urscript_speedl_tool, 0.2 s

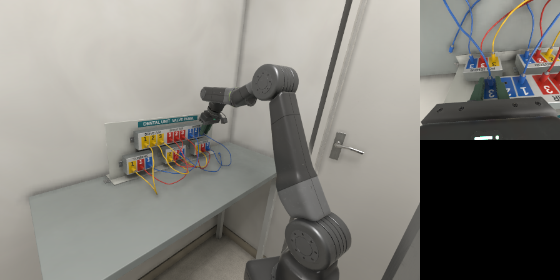R -11 284 985, -30 90 30, -71 0 -71, 24. Base. Camera 1298, 2 31 95, 100 -8 0

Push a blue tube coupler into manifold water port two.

speedl(in_tool([-0.006, -0.001, -0.096, 0.00, 0.00, 0.00]), a=5)
rq_move(199)
set_base([0.000, 0.000, 0.00])
